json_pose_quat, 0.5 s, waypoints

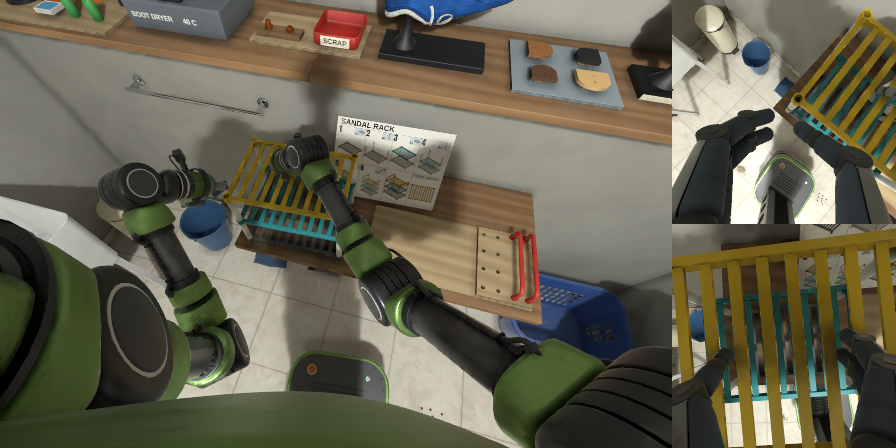R 632 206 295, 40 -3 -92, -8 -100 0, 115, tips 0 -66 145, 12 67 146, -12 65 146. L 467 394 384, 40 23 -89, 51 -86 0, 21, tips 0 19 144, 12 -19 145, -12 -19 145. Base. Camera 100 13 984, 48 7 -87, 15 -99 0
{"right": {"position": [0.632, 0.206, 0.295], "rotation": [0.006, 0.978, -0.038, 0.204], "gripper": 0.115, "thumb": [0.000, -0.066, 0.145], "index": [0.012, 0.067, 0.146], "middle": [-0.012, 0.065, 0.146]}, "left": {"position": [0.467, 0.394, 0.384], "rotation": [0.061, -0.937, -0.256, -0.230], "gripper": 0.021, "thumb": [0.000, 0.019, 0.144], "index": [0.012, -0.019, 0.145], "middle": [-0.012, -0.019, 0.145]}, "base": [0.000, 0.000, 0.000]}

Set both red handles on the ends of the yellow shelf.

{"right": {"position": [0.619, 0.189, 0.356], "rotation": [0.003, 0.979, -0.025, 0.204], "gripper": 0.093, "thumb": [0.000, -0.052, 0.146], "index": [0.012, 0.051, 0.147], "middle": [-0.012, 0.051, 0.147]}, "left": {"position": [0.487, 0.279, 0.385], "rotation": [0.055, -0.942, -0.242, -0.225], "gripper": 0.028, "thumb": [0.000, 0.023, 0.145], "index": [0.012, -0.022, 0.146], "middle": [-0.012, -0.022, 0.146]}}
